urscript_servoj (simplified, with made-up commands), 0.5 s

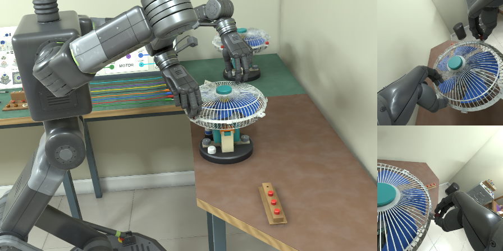R joints 123 30 -121 132 -90 102 -11, 344 -211 194, 8 -5 -100, 27 -96 7, 4, tips 14 37 124, 24 57 125, 6 54 125, -10 43 56, -22 42 51. L joints 80 10 -63 72 85 -74 -22, 526 -71 219, 0 -1 -100, -21 98 -1, 39, tips 15 -20 124, 24 -74 125, 6 -75 125, -10 -40 66, -21 -39 60. Torso joints 314. Camera 110 -1194 688, 19 86 -47, 96 -26 -7
right: servoj([2.1458, 0.5272, -2.1201, 2.3089, -1.5780, 1.7762, -0.1955])
right: rq_move(245)
right: set_thumb([0.014, 0.037, 0.124])
right: set_index([0.024, 0.057, 0.125])
right: set_middle([0.006, 0.054, 0.125])
right: set_ring([-0.010, 0.043, 0.056])
right: set_little([-0.022, 0.042, 0.051])
left: servoj([1.4022, 0.1770, -1.1034, 1.2493, 1.4763, -1.2981, -0.3850])
left: rq_move(151)
left: set_thumb([0.015, -0.020, 0.124])
left: set_index([0.024, -0.074, 0.125])
left: set_middle([0.006, -0.075, 0.125])
left: set_ring([-0.010, -0.040, 0.066])
left: set_little([-0.021, -0.039, 0.060])
set_torso([0.314])

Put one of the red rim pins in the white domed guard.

right: servoj([2.1359, 0.5215, -2.1228, 2.2999, -1.5837, 1.7728, -0.1956])
right: rq_move(255)
right: set_thumb([0.017, 0.051, 0.119])
right: set_index([0.022, 0.048, 0.122])
right: set_middle([0.006, 0.048, 0.123])
right: set_ring([-0.011, 0.043, 0.056])
right: set_little([-0.021, 0.041, 0.051])
left: servoj([1.4001, 0.1728, -1.1088, 1.2420, 1.4726, -1.3004, -0.3877])
left: rq_move(150)
